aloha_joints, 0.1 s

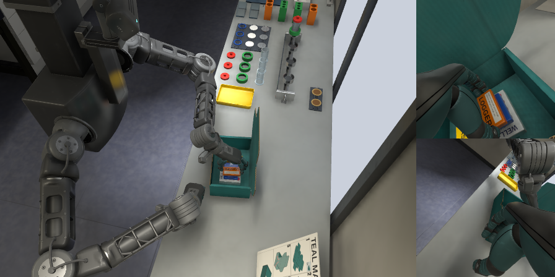R joints 55 72 -65 120 105 -63 -52, 399 -212 125, 0 -1 -100, -1 100 -1, 42, tips 15 19 124, 21 75 126, 4 76 125, -13 76 122. L joints 60 21 -83 104 25 -90 87, 505 -10 58, 1 -1 -100, -99 -12 -1, 65, tips 15 -11 124, 23 -91 127, 6 -90 125, -11 -43 56. Torso joints 311. Base. Camera 577 -661 1178, -14 57 -81, 98 21 -2
[1.045, 0.368, -1.443, 1.815, 0.430, -1.571, 1.510, 0.68, 0.015, -0.011, 0.124, 0.023, -0.091, 0.127, 0.006, -0.090, 0.125, -0.011, -0.043, 0.056, 0.959, 1.255, -1.135, 2.100, 1.827, -1.097, -0.901, 0.44, 0.015, 0.019, 0.124, 0.021, 0.075, 0.126, 0.004, 0.076, 0.125, -0.013, 0.076, 0.122, 0.311, 0.000, 0.000, 0.000]

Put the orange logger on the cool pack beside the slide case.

[1.046, 0.368, -1.443, 1.816, 0.431, -1.571, 1.510, 0.52, 0.015, -0.024, 0.123, 0.023, -0.090, 0.127, 0.006, -0.078, 0.124, -0.011, -0.043, 0.056, 0.959, 1.255, -1.135, 2.100, 1.826, -1.097, -0.900, 0.44, 0.015, 0.018, 0.125, 0.021, 0.075, 0.125, 0.004, 0.076, 0.125, -0.013, 0.077, 0.122, 0.311, 0.000, 0.000, 0.000]
